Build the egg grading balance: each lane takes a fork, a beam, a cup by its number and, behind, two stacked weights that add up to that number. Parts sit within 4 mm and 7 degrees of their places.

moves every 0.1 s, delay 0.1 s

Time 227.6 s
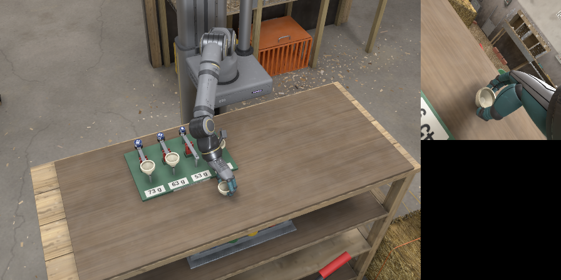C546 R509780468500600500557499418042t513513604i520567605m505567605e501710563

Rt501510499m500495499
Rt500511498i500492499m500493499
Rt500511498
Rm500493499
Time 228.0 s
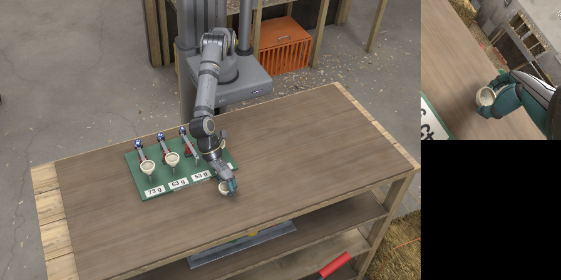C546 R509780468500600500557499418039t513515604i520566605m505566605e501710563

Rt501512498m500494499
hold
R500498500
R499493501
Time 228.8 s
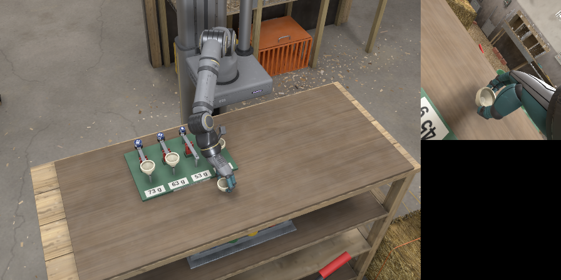C546 R505771472500600499557499418038t512514604i521565605m505565605e500706566

R458446549e492454542
R453453554
R453464554
R461481545
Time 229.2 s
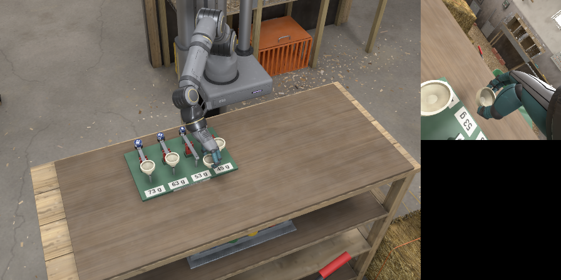C546 R493759486500600499557499418038t512514604i521565605m505565605e497692579

R471496533
R483507520
R492511510
R497509504
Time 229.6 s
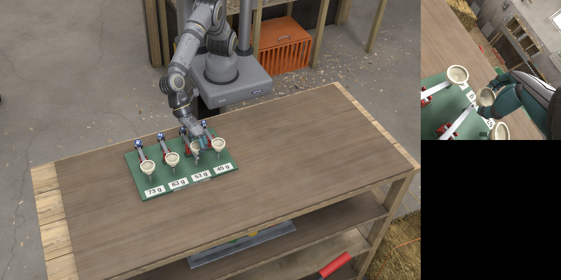C546 R486759495501600499557499418038t512514604i521565605m505565605e495689584

hold
hold
hold
hold
R500500499
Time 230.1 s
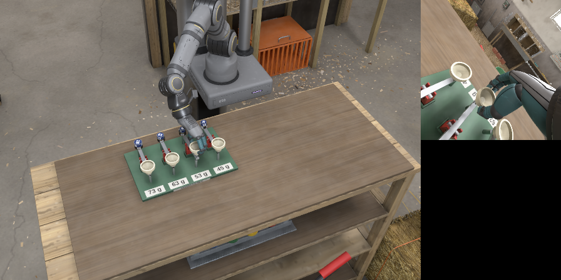C546 R486760495500600500557499418038t512514604i521565605m505565605e495689584

R500502499500500499500
R499504499500500498500
R499506499
R499507499
R500508500t502513498
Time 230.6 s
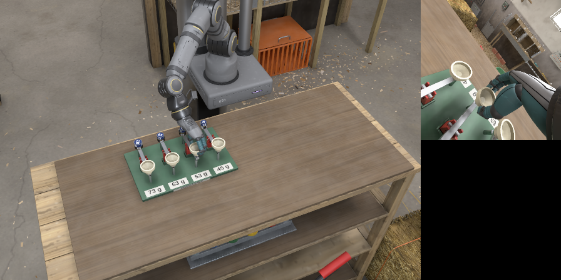C546 R485761494502600500557498418038t512514604i521565605m505565605e494690583

R500508500
R499508499
R498507499
hold
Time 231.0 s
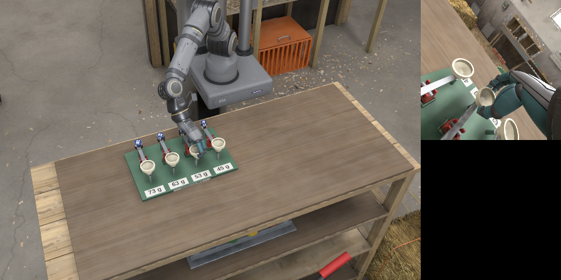C546 R485764494502600500557498418038t513514604i521565605m505565605e494690582

hold
hold
hold
R500499500t501507499i499496500m500497499
Rt500501500i500499500m500499500
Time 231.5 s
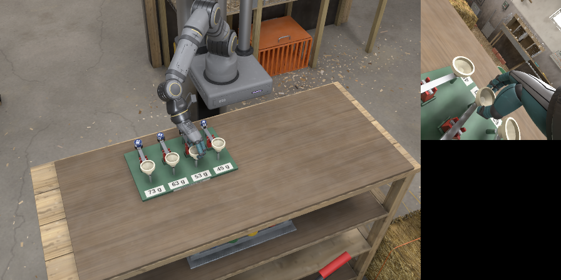C546 R485764494502600500557498418038t513514604i521565605m505565605e494691582

Rt500499500i500501500m500501500
Rt500498500i500502500m500502500
Rt500498500i500502500m500502500
R500498499t500498500i500503500m500503500
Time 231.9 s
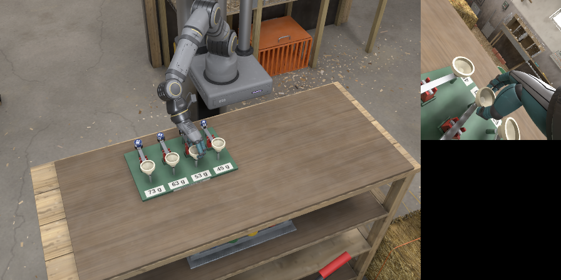C546 R485764494502600500557498418043t513512604i521567605m505567605e494690582

R500492500t500492500i500507500m500507500
R501483503t500493500i500506500m500506500
R503467514
R505454526t500498500
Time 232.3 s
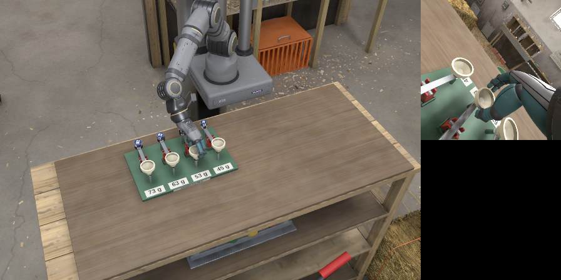C546 R485760495502600500557498418056t513505605i521574605m506573605e494689584

R506444534t500494500i499506500m500506500
R506441535t500493500i499507500m500507500
R505450525
R503462515
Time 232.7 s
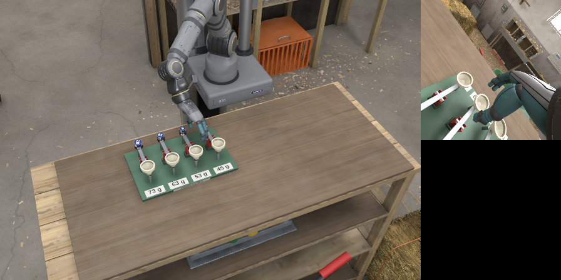C546 R487745504502600499557498418067t513500605i520579605m506579605e499682595

R502480506
R500494502
R500501500
hold
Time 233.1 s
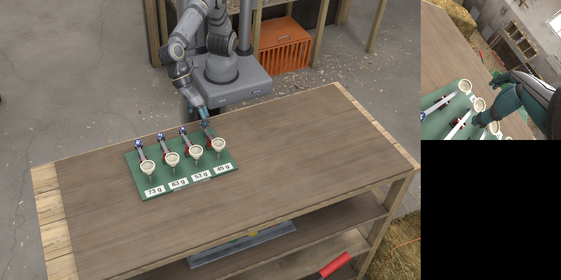C546 R487739507502600499557498418070t513498604i520581605m506580605e500681597

hold
hold
hold
hold
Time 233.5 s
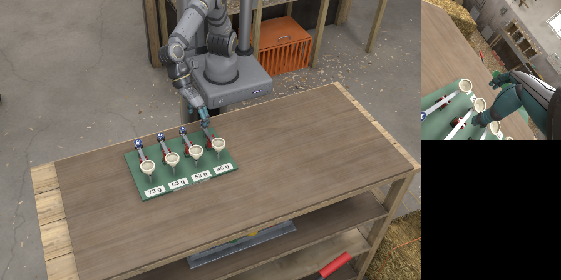C546 R487739507502600500557498418070t513498604i520581605m506580605e500681597

hold
hold
hold
hold
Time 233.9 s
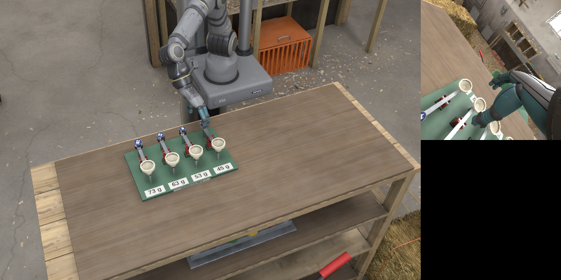C546 R487739507502600500557498418070t513498604i520581605m506580605e500681597

hold
hold
hold
hold
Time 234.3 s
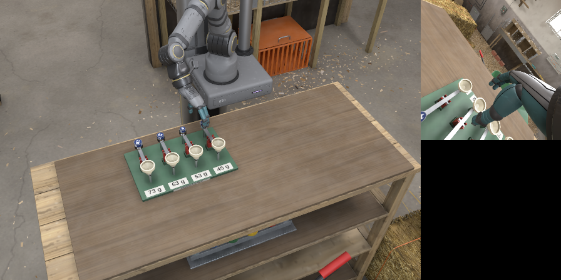C546 R487739507502600500557498418070t513498604i520581605m506580605e500681597

done
